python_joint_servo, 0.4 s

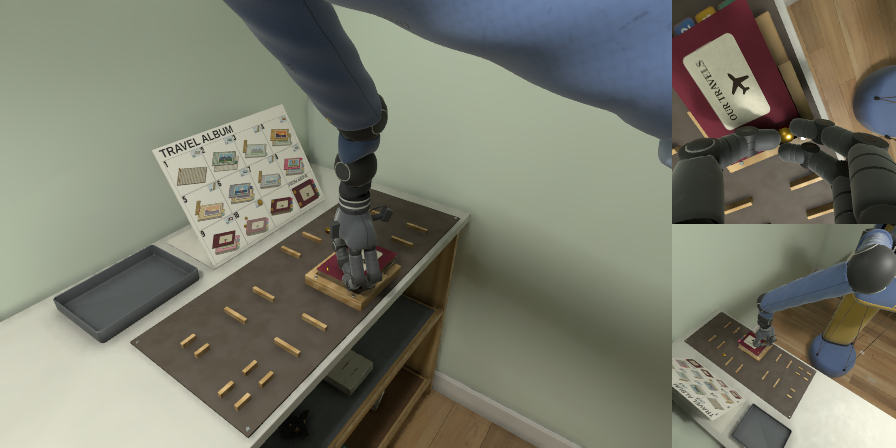R joints 108 11 127 109 46 4 23, 530 -680 43, 0 0 -100, -66 75 0, 3, tips 0 -16 158, 15 16 161, -15 4 158. Torso joints 746. Base. Camera 358 16 633, 24 -81 -53, -96 -29 0
arm.servo_j([1.890, 0.191, 2.223, 1.907, 0.804, 0.076, 0.399])
arm.gripper.move(0.003)
arm.move_thumb(0.000, -0.016, 0.158)
arm.move_index(0.015, 0.016, 0.161)
arm.move_middle(-0.015, 0.004, 0.158)
torso.move(0.746)
base.move(0.000, 0.000, 0.000)

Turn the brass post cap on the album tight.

arm.servo_j([1.972, 0.263, 2.313, 1.907, 0.660, 0.120, 1.173])
arm.gripper.move(0.000)
arm.move_thumb(0.000, -0.009, 0.155)
arm.move_index(0.015, 0.006, 0.156)
arm.move_middle(-0.015, 0.004, 0.157)
